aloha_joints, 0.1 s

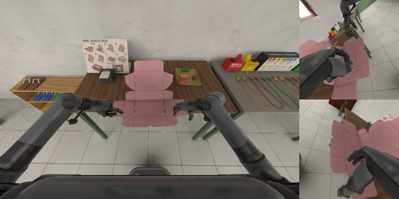R joints -3 41 -11 124 60 -77 -31, 447 -208 853, -4 -1 -100, 48 88 -3, 80, tips 17 -2 124, 28 95 125, 6 95 124, -17 95 121. L joints -10 53 -1 129 86 -69 -43, 424 223 905, 5 -16 -99, -33 93 -17, 0, tips 35 -77 95, 30 -110 121, 6 -40 65, -13 -38 59. Torso joints 676. Base. Head 0 52. Camera 126 0 1425, 62 0 -78, 0 -100 0
[-0.167, 0.932, -0.011, 2.251, 1.503, -1.196, -0.759, 0.00, 0.035, -0.077, 0.095, 0.030, -0.110, 0.121, 0.006, -0.040, 0.065, -0.013, -0.038, 0.059, -0.044, 0.707, -0.201, 2.162, 1.050, -1.337, -0.537, 0.83, 0.017, -0.002, 0.124, 0.028, 0.095, 0.125, 0.006, 0.095, 0.124, -0.017, 0.095, 0.121, 0.676, 0.000, 0.000, 0.000, 0.000, 0.899]

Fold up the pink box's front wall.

[-0.168, 0.973, -0.023, 2.251, 1.529, -1.158, -0.759, 0.00, 0.035, -0.078, 0.095, 0.029, -0.111, 0.120, 0.006, -0.040, 0.065, -0.013, -0.038, 0.059, -0.044, 0.708, -0.200, 2.162, 1.050, -1.337, -0.537, 0.84, 0.017, -0.002, 0.124, 0.028, 0.095, 0.125, 0.006, 0.095, 0.124, -0.017, 0.095, 0.121, 0.676, 0.000, 0.000, 0.000, -0.001, 0.900]
